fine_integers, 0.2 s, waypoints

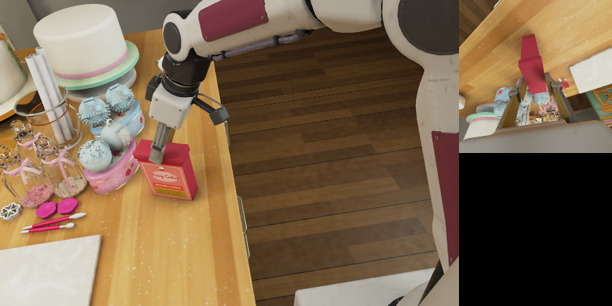R 414 422 161, 17 40 -90, -93 37 -1, 45. Camera -108 296 624, 71 -2 -70, -12 -99 -10
41360,42243,16099,-15492,22683,3375,4518

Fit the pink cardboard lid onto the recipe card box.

41369,42249,15001,-15500,22764,3458,3510
